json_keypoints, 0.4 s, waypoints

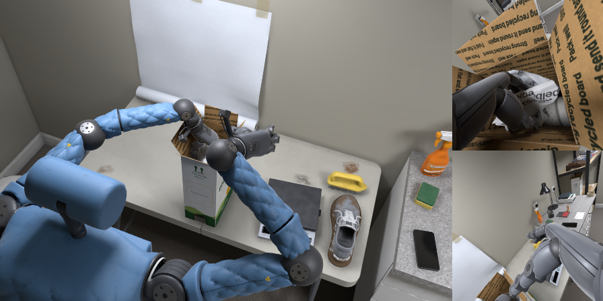R 459 -296 635, 72 44 -53, 44 -89 -13, 96, tips 17 -13 122, 29 106 124, 6 107 125, -18 107 121. L 587 -102 302, -9 19 -98, -41 89 21, 54, tips 17 -12 124, 27 -81 125, 6 -84 124, -16 -80 122. Camera -334 -511 1478, 62 22 -75, 37 -93 3
{"right": {"points": [372.2, -348.3, 699.1, 433.7, -244.3, 642.9, 484.4, -347.4, 627.3], "thumb": [16.8, -12.7, 121.9], "index": [29.1, 105.9, 123.5], "middle": [5.6, 107.0, 124.6], "ring": [-18.0, 106.8, 121.1]}, "left": {"points": [597.1, -125.4, 418.9, 571.7, -69.0, 309.6, 601.8, -135.1, 293.7], "thumb": [17.1, -11.9, 123.6], "index": [26.7, -81.4, 125.2], "middle": [5.6, -84.0, 123.9], "ring": [-15.5, -80.2, 121.7]}}

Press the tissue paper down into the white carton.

{"right": {"points": [385.1, -353.3, 679.8, 442.4, -245.3, 626.8, 496.5, -346.0, 607.1]}, "left": {"points": [596.8, -124.3, 430.0, 565.8, -56.1, 323.6, 606.6, -145.6, 302.0], "thumb": [16.6, 2.0, 122.7], "index": [28.7, -96.4, 120.3], "middle": [5.6, -95.4, 122.8], "ring": [-16.9, -97.1, 118.4]}}
